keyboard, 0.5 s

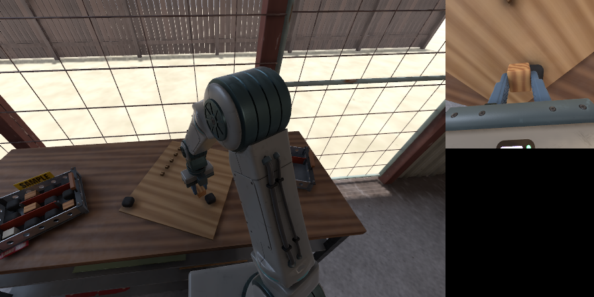R -91 613 429, 0 100 1, 84 0 55, 34. Base. Camera 1564, 0 68 74, 100 0 0

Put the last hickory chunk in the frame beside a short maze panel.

> d136 r13 w31 q14 x3
